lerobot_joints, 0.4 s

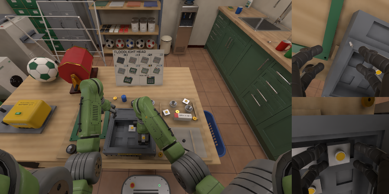R joints -32 -24 79 44 130 146 -24, 355 15 79, -26 0 -97, -97 1 26, 48, tips 18 -32 146, 18 32 146, -18 32 146, -18 -32 147. L joints 6 -28 86 53 122 145 -134, 461 238 146, 0 0 -100, 34 -94 0, 62, tips 18 39 147, 18 -39 146, -18 -39 147, -18 39 147. Torso joints 801. Base. Head 0 52. Camera 108 1 781, 62 0 -79, 0 -100 0
{"right_j1.pos": -32.1, "right_j2.pos": -23.6, "right_j3.pos": 79.5, "right_j4.pos": 43.5, "right_j5.pos": 129.7, "right_j6.pos": 146.1, "right_j7.pos": -23.8, "right_grip.pos": 38, "right_thumb_x.pos": 18.4, "right_thumb_y.pos": -31.8, "right_thumb_z.pos": 146.1, "right_index_x.pos": 18.4, "right_index_y.pos": 31.9, "right_index_z.pos": 146.2, "right_middle_x.pos": -18.4, "right_middle_y.pos": 32.0, "right_middle_z.pos": 146.2, "right_ring_x.pos": -18.4, "right_ring_y.pos": -32.0, "right_ring_z.pos": 146.5, "left_j1.pos": 6.1, "left_j2.pos": -27.6, "left_j3.pos": 86.1, "left_j4.pos": 53.0, "left_j5.pos": 122.1, "left_j6.pos": 145.2, "left_j7.pos": -134.4, "left_grip.pos": 49, "left_thumb_x.pos": 18.4, "left_thumb_y.pos": 39.2, "left_thumb_z.pos": 146.6, "left_index_x.pos": 18.4, "left_index_y.pos": -38.9, "left_index_z.pos": 146.4, "left_middle_x.pos": -18.4, "left_middle_y.pos": -38.7, "left_middle_z.pos": 147.0, "left_ring_x.pos": -18.4, "left_ring_y.pos": 39.0, "left_ring_z.pos": 146.7, "t1.pos": 800.7, "forward.pos": 0.0, "left.pos": 0.0, "turn_left.pos": 0.0, "pan.pos": 0.1, "tilt.pos": 51.6}

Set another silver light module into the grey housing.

{"right_j1.pos": -31.5, "right_j2.pos": -22.6, "right_j3.pos": 81.7, "right_j4.pos": 38.1, "right_j5.pos": 128.6, "right_j6.pos": 151.1, "right_j7.pos": -27.7, "right_grip.pos": 38, "right_thumb_x.pos": 18.4, "right_thumb_y.pos": -31.9, "right_thumb_z.pos": 146.1, "right_index_x.pos": 18.4, "right_index_y.pos": 31.5, "right_index_z.pos": 146.2, "right_middle_x.pos": -18.4, "right_middle_y.pos": 31.6, "right_middle_z.pos": 146.2, "right_ring_x.pos": -18.4, "right_ring_y.pos": -32.2, "right_ring_z.pos": 146.5, "left_j1.pos": 6.1, "left_j2.pos": -27.8, "left_j3.pos": 86.2, "left_j4.pos": 53.1, "left_j5.pos": 122.1, "left_j6.pos": 145.3, "left_j7.pos": -134.5, "left_grip.pos": 49, "left_thumb_x.pos": 18.4, "left_thumb_y.pos": 39.5, "left_thumb_z.pos": 146.3, "left_index_x.pos": 18.4, "left_index_y.pos": -38.6, "left_index_z.pos": 146.4, "left_middle_x.pos": -18.4, "left_middle_y.pos": -38.6, "left_middle_z.pos": 147.1, "left_ring_x.pos": -18.4, "left_ring_y.pos": 38.6, "left_ring_z.pos": 146.0, "t1.pos": 800.8, "forward.pos": -0.1, "left.pos": -0.1, "turn_left.pos": 0.0, "pan.pos": 0.1, "tilt.pos": 51.6}
